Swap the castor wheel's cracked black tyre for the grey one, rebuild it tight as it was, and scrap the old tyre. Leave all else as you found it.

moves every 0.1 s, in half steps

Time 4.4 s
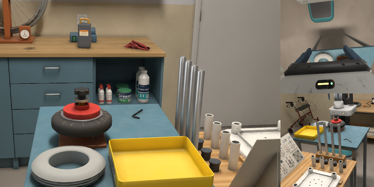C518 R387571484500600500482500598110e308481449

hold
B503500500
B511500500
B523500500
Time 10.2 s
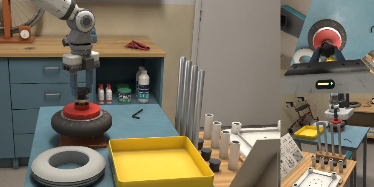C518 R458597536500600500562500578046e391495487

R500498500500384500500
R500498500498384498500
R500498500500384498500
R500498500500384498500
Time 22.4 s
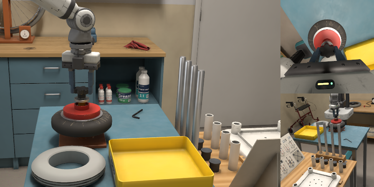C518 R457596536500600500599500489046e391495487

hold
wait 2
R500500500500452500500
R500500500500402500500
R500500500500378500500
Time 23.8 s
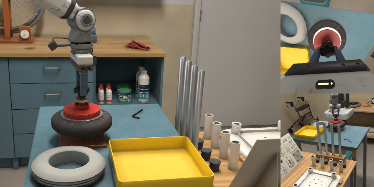C518 R457596536499600500453500588046e391495487

R502500500500378498500
R502500500500376498500
R502500500500376498500
R500500500500378498500
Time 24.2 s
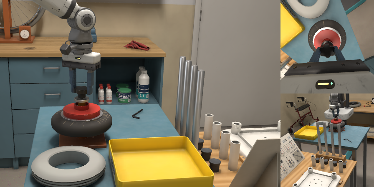C518 R457596536499600500402499520046e391495487

R500500500500378498500
R500500500500378498500
R500500500502376498500
R500500500502376498500
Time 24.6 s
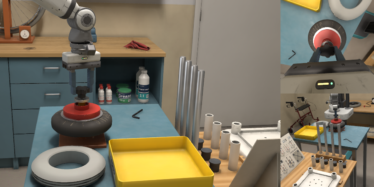C518 R457596536500600499422499438046e391495488

R500500500502378498500
R500500500502378498500
R500500500502378498500
R500500500502376500500
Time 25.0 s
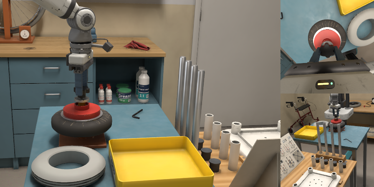C518 R458596536500600499497499400046e391495488

R500500500502384500500
R500500500502426500500
R500500500500470500512
hold
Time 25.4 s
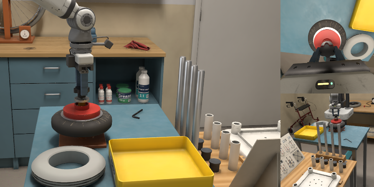C518 R457596536500600499540499409047e391495488

R500500500502500500500
hold
R500498500500508500500
R500498500500548500500
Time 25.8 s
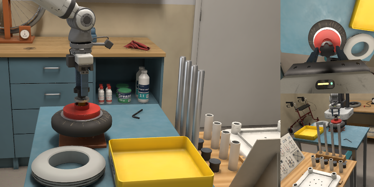C518 R458595536500600500536500407058e391495487

R500500500500594500500
R500500500500618500500
R500500500500622500500
R500500500500622500500
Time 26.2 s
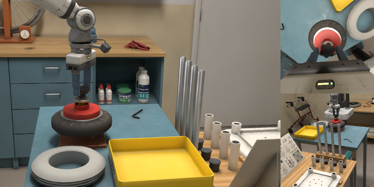C518 R458596536500600500456500410058e391495487

R498500498500622500500
R500498500502622500500
R500498500502624500500
R500500500500624502500
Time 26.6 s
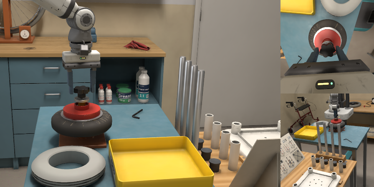C518 R458595536500600500403501476058e390495487

R500500500500622502500
R500500500500622500500
R500500500500622500500
R498500500500622500500
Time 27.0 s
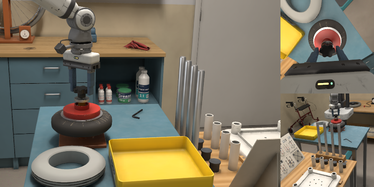C518 R458596536500600500419500559058e390495487

R500500500500622500500
R500498500502624500500
R500498500502624500500
R500500498502622500500
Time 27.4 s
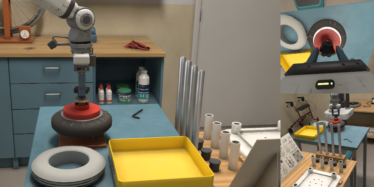C518 R458595536501600500494500600058e390495487

R500500500500622502500
R500500500500622502500
R500500500500622500500
R500500500500622500500
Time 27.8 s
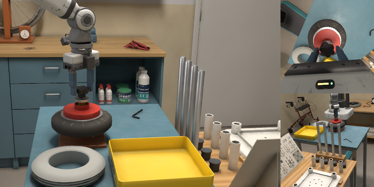C518 R458596536500600500572500569058e391495487

R498498500502622500500
R500500500502624500500
R500500500500616500500
R500500500500574500500
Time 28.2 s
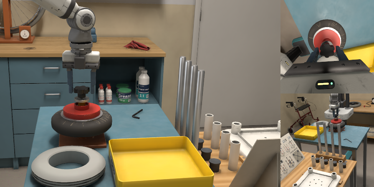C518 R458596536500600500600500494058e391495487

R500500500500528500476
hold
R500498500500500500500
hold
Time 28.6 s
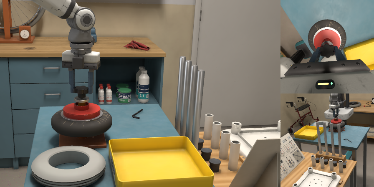C518 R457596536500600500599500489047e390495487

hold
hold
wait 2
R500498500500452500500
R500498500500404500500
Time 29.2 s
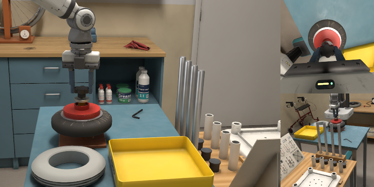C518 R457596536500600500599500510046e390495487

R500498500500380500500
R500498500500378500500
R500498500500376498500
R500498500500376498500
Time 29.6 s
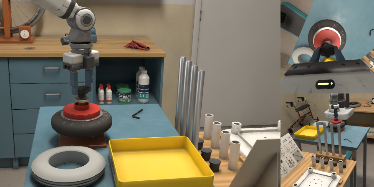C518 R457596536500600500556500583046e390495487

R500498500500378498500
R500498500500378498500
R500498500500376498500
R500498500500376498500
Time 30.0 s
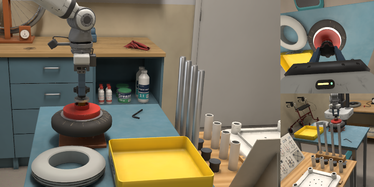C518 R457595536500600500473500596046e391495487

R500498500500378498500
R500498500500378498500
R500498500500378498500
R500498500500376498500
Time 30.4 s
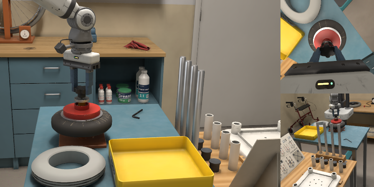C518 R457595536500600500409500541046e391495487

R500498500500376498500
R500498500500378498500
R500498500500378498500
R500498500502378498500
